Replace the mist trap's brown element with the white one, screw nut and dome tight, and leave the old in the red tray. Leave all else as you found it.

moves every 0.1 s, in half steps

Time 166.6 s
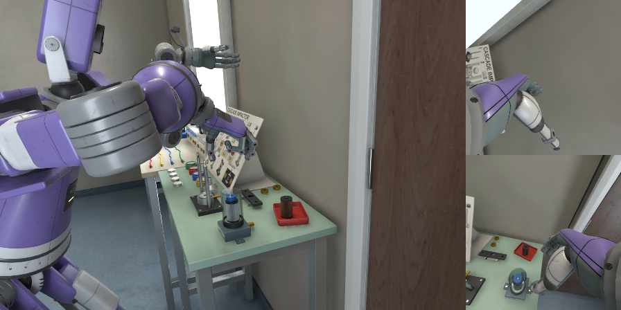C516 R488551436495592538599501511069t515504624i523589625m506589626r490540566e455514340 L495491539595497469469472409096t515512623i521394624m504394625r487393622e428558546

R502482480514500501500
hold
hold
hold
hold
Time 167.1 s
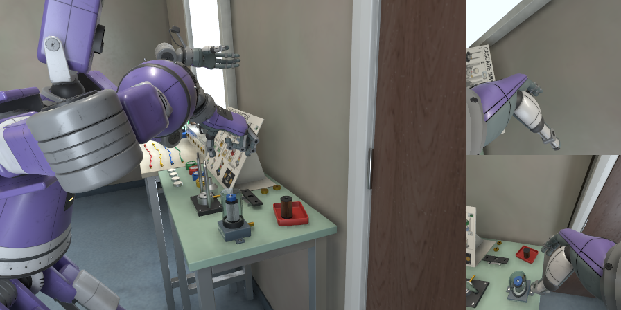C516 R488549434495590544599500511069t515504624i523589625m506589626r490540566e451515336 L495491539595497469470472409096t515512623i521394624m504394625r487393622e428558546

hold
hold
hold
hold
hold
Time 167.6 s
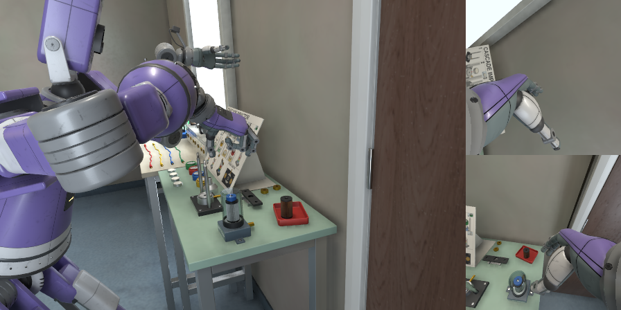C516 R488549434495590544599501511069t515504624i523589625m506589626r490540566e451515336 L495491539595497469470472409096t515512623i521394624m504394625r487393622e428558546

hold
hold
hold
hold
hold
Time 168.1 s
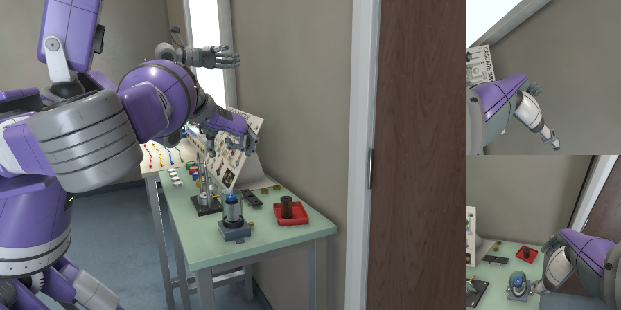C516 R488549434495590544599501511069t515504624i523589625m506589626r490540566e451515336 L495491539595497469470472409096t515512623i521394624m504394625r487393622e428558546

done
